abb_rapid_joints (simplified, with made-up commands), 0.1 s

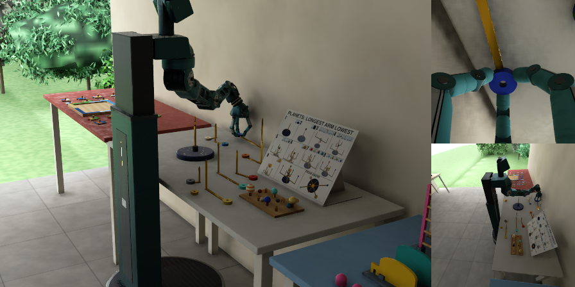R joints -39 58 41 -40 -94 -99, 572 313 32, 0 0 -100, -69 73 0, 28, tips 0 -22 151, 19 11 150, -19 11 150. Torso joints 530. Base. Camera -878 -1993 769, 47 84 -28, 87 -49 0
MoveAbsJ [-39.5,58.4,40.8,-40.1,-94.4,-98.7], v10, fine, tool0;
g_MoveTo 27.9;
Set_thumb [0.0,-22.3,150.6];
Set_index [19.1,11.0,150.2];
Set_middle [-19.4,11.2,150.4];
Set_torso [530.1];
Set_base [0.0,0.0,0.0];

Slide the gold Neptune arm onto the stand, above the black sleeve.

MoveAbsJ [-39.5,58.4,39.9,-40.1,-93.8,-98.2], v150, fine, tool0;
g_MoveTo 12.9;
Set_thumb [0.0,6.1,134.8];
Set_index [-15.0,-8.4,124.7];
Set_middle [15.5,-9.2,124.8];
Set_torso [551.3];
